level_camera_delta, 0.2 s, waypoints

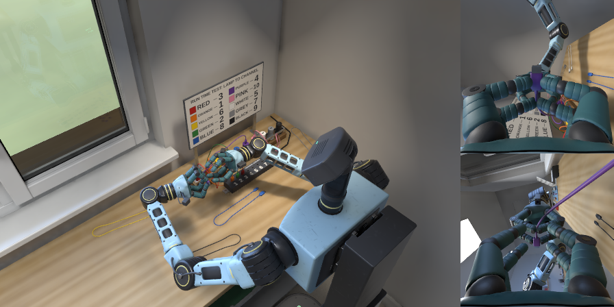R -84 1043 960, -78 -4 -63, 8 98 -16, 31, tips 18 -24 131, 19 23 131, -19 24 131, -19 -24 131. L -92 1037 927, 92 -5 38, 11 99 -13, 9, tips 19 11 107, 19 -13 108, -19 -7 109, -19 6 109. Base. Camera 1294, -1 70 71, 100 2 0

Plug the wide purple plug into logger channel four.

R500500500500500500501i500501500m500500500 L500500500500500500491t500496497i500508495m500510492r500490493 B500500500
